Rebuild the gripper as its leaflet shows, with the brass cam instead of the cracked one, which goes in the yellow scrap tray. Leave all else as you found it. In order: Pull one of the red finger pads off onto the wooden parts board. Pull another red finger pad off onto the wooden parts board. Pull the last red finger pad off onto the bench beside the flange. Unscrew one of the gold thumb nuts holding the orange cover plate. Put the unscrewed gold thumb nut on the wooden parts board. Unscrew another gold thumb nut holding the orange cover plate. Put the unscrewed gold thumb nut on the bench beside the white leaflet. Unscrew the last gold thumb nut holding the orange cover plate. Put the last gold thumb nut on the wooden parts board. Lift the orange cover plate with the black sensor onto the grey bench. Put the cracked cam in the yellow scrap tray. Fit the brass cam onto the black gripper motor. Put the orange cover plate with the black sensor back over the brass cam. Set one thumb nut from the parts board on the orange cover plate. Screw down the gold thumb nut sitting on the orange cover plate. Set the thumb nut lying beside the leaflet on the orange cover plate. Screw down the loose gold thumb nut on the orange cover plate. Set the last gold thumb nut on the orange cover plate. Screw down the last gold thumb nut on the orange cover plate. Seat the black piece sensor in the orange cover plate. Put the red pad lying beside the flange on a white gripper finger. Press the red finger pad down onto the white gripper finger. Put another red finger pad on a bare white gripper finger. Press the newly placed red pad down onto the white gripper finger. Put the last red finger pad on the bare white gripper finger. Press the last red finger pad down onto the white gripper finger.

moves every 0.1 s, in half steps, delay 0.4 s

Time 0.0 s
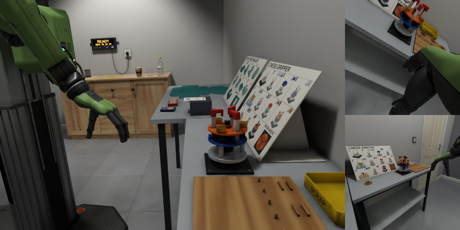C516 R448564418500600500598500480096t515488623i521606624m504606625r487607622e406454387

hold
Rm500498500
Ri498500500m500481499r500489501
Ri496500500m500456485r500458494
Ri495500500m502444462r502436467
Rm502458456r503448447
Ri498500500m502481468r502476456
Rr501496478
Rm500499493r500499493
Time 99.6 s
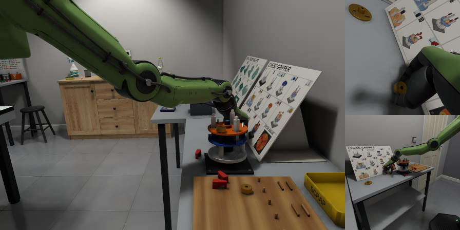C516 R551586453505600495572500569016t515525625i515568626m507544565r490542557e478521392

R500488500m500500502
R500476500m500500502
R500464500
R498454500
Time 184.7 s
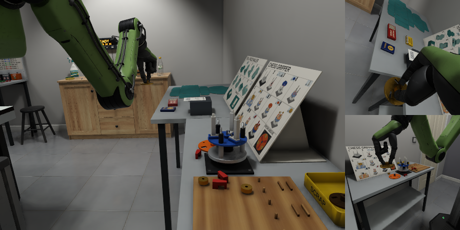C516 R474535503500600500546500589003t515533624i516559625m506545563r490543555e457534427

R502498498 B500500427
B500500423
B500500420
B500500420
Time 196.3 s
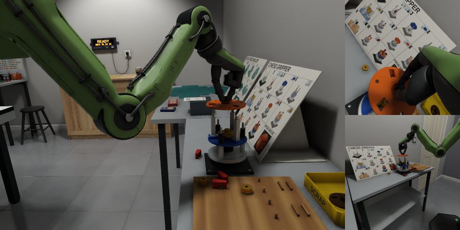C516 R536539417500600501592500538003t515534624i517559625m507545563r490543556e470535370

hold
R500506498500502500500
R500512496502504500500
R500518498
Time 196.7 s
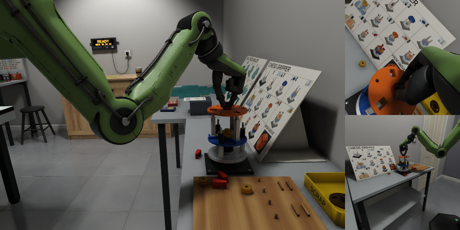C516 R536542416500600500593500536003t516534624i517560625m507545563r490543556e469537367

R500518498
R498514500
R500508500
R500504502
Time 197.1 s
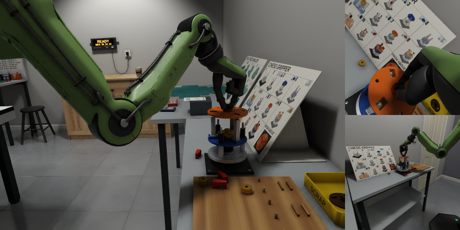C516 R536544415500600501594500535003t516534624i517560625m507545563r490543556e469537366

hold
R498500500
hold
R500500500
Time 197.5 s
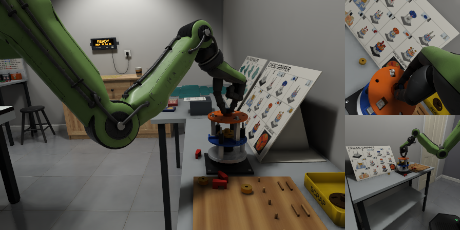C516 R536547415500600501594500535003t516534624i517560625m507545563r490543556e467538365

R500506500
R500516500500498498500
R500520500
R500518500
R500514500t503517494
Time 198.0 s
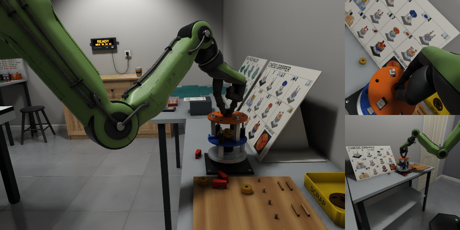C516 R536547415500600501594500535003t516534624i517560625m507545563r490543556e467538365

R498510500
hold
hold
hold
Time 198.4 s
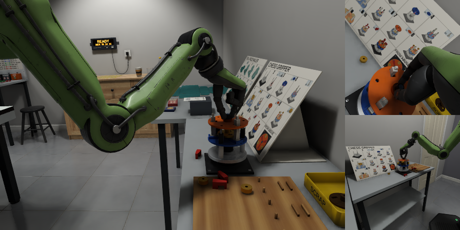C516 R537551415501600501593499536003t516534624i517560625m507545563r490543556e466539364

R500508502
R500516500
R500518500
R500510500500500500500
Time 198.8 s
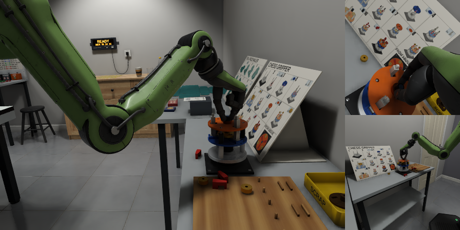C516 R536552415501600501593499536003t516534624i517560625m507545563r490543556e465540363

R500504500
R500502500
hold
hold
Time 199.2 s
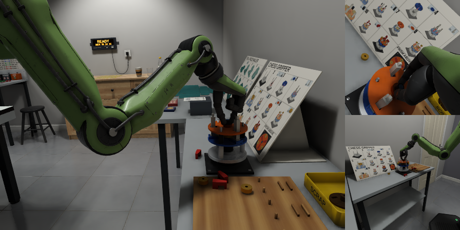C516 R537555415500600501593499536003t516534624i517560625m507545563r490543556e464540363

R498502502
hold
hold
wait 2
Rt501508498i500492498
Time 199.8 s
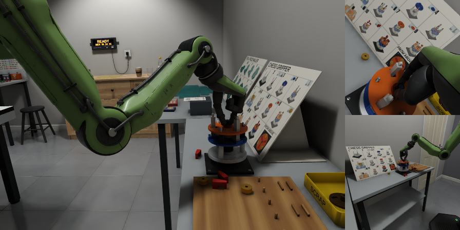C516 R536555415500600501593499536003t516535624i517560625m507545563r490543556e464540363

Rt499500500i500499500
Rt500498500i500501500
Rt500497500i500503500
Rt500497500i500504500
Rt500497500
Rt500496500m500499504r500499503
Ri499502500m500499506r500498506
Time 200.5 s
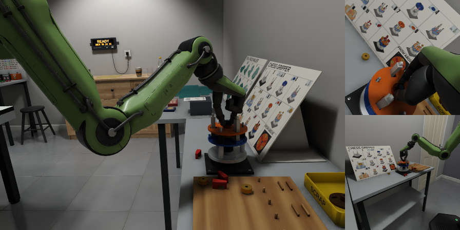C516 R536555415500600501593499536005t516533624i516561625m507545563r490543556e464540363

Rr500497507
Rm499501504r500499506
R500492500t499499500m499501503r500500504
R500478500m500500502r500500503
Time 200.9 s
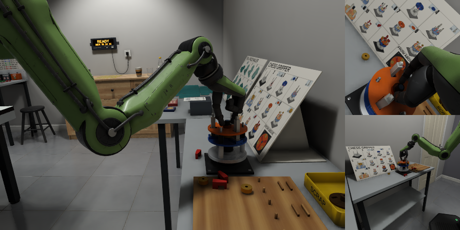C516 R536555415500600501593499536010t516529624i516565625m507545564r490542556e464540363

R500466500m500500502
R500462500m500500502r500500501
R496464496500502500500
R489468487498502500500m500500502
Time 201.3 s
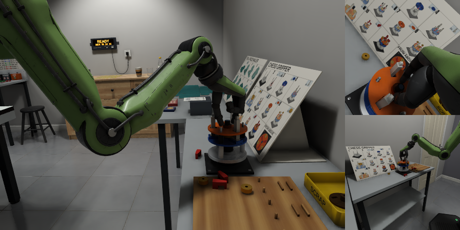C516 R536554415500600501593499536013t515527624i515567625m506545570r490540565e464540363

R476486468496504500500
R458516445496506500500m500499501
R445540428494508500500m500499501
R442548421494508500500
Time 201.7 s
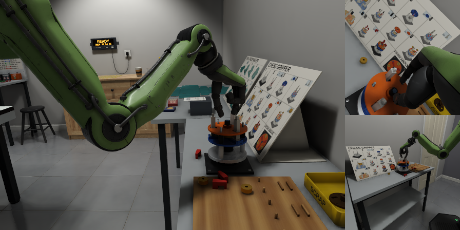C516 R536547415501600501594499535014t515527624i515567625m506545572r490540566e467539364

R446554424494508500500
R449562430494506500500
R458572443
R469584458496494500500
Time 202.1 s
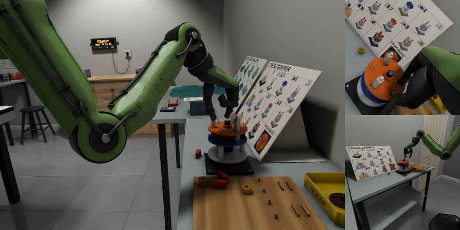C516 R528550405501600498595499532013t515527624i515567625m506544574r490540566e461542354

R480580474496490500500
R491566489498492500500
R496544498500494500500
hold
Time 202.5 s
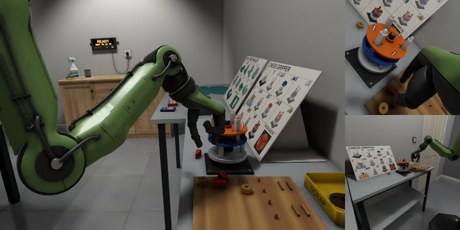C516 R517565389502600495596500528013t515527624i515567625m506544574r490540566e445544332

R500504500
hold
hold
R500510500t500496500i499504500
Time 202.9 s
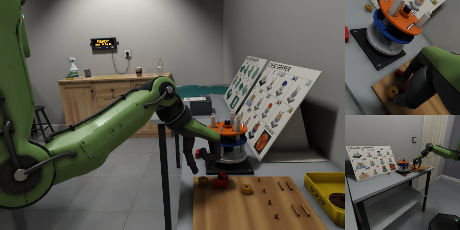C516 R515577386502600493594500534013t515527624i515567625m506544574r490540566e440544329

R502522500500498500500
R500526500t500497500i500503500
R500522500500498500500
R500518500500498500500
R500514500
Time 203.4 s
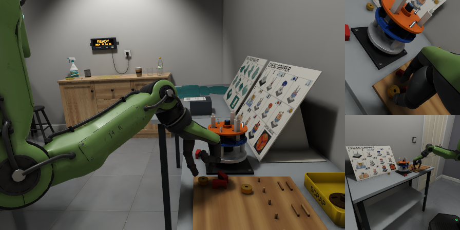C516 R515578386502600493594500534014t515526624i515567625m506544574r490540566e440544329

hold
hold
hold
Rt501506500i500495500
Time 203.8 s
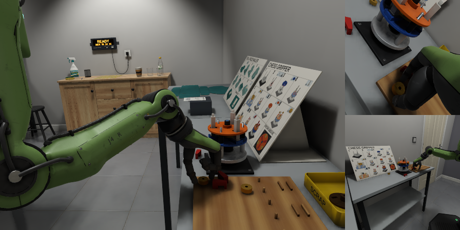C516 R515583386502600493594500535018t515523624i515570625m506544574r490540566e439544330

hold
Rt500505500i500495500
Rt500504500i500494500
Rt500502499i500496499
Rt501507498i501493498m500500498r500500498
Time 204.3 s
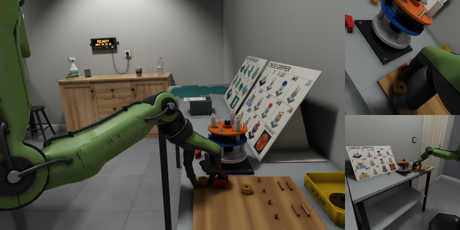C516 R515584386502600493593500535017t515524624i515569626m506544574r490540566e438544329

Rt501511497i502489496m500500497r500500497
Rt501512497m500500497
Rm500500497r500500497
Rm500500497r500500497
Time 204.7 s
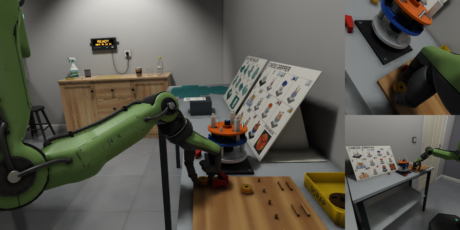C516 R515583386502600493593500536011t515528625i515565626m506544574r490540566e438544329

R500496500m500500497
R500488500m500500497r500500497
R500474502500502500500
R502456502500506500500i501490497m500500497r500501497
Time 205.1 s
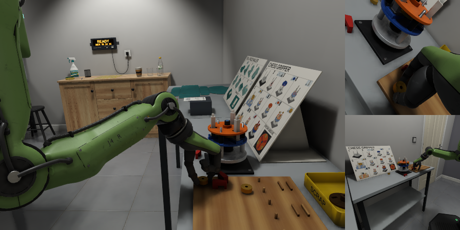C516 R515584386502600493593500535010t516529624i516564625m506544570r490540562e438544329

R507436509502508500500
R513418519502508500500m500500497r500501498
R523410534
R532416549498498500500
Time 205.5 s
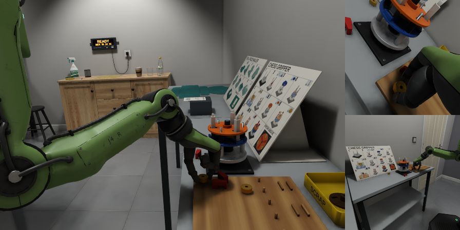C516 R515581386502600493594500535010t516529624i516564625m507544567r490540559e439544329

R542426559498490500500t500511497m500501499r500501499
R547434564498488500500
R544450560500488502500
R534472549500490502500
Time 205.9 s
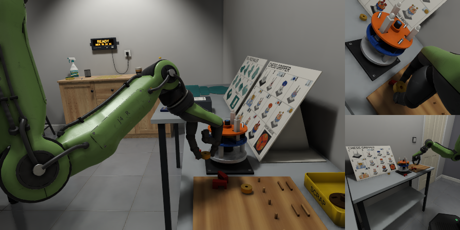C516 R518565390502600494595499530010t516529624i515564625m507544564r490541557e447544335

R523494534500492500500
R511512515
R502516504
hold
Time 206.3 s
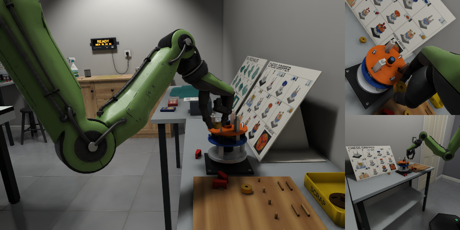C516 R527551402502600493593500537010t515529624i515564625m507545563r490542556e460542353

hold
R500500500
hold
R500502500
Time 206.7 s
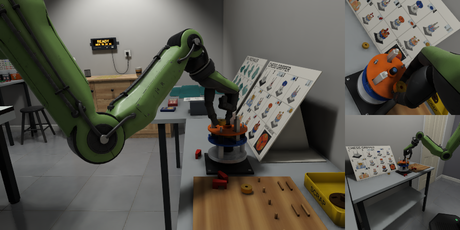C516 R530552407502600493591501540010t515529624i515564625m507545563r490542556e461542357

R498508500500498500500
R498512500
R498512500498498500500
R500510500
R500508500500498498500
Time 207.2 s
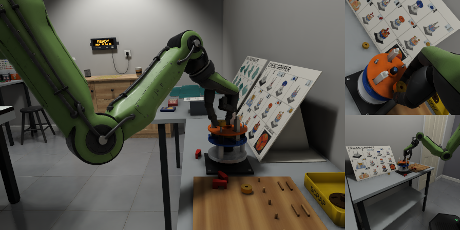C516 R530553407503600493591500541010t515529624i515564625m507545563r490542556e461542357

R500506500
hold
hold
R500502500t500508498i501492498r500501500
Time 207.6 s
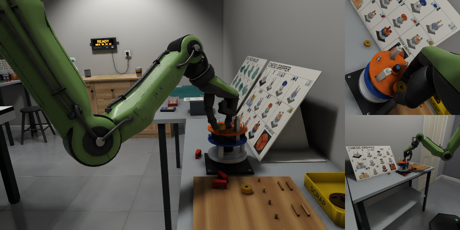C516 R530556407503600493591501542010t515529624i515564625m507545563r490542556e460542356

Rt500503499i500497499r500501500
R500500500t500499500i500501500r500499500
R500494500t500498500i500502500r500499500
R500476500t500497500i500503500
R500460502500504502500t500496500i500504500
R500464504506512504500t500491500i500509500m500499505r500499504
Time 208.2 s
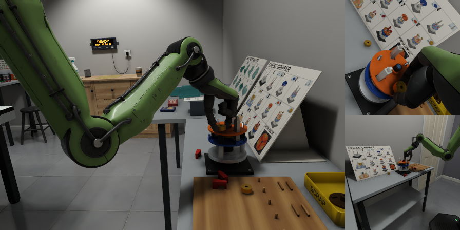C516 R530556407503600493591500542011t515529624i515565625m507545563r490543556e459543356

R500480504509520509500m500498507r500498506
R500492504513528511500m500499509r500498506
R502498502513530513500t500497500r500499506
R502500502513532513500m500501504
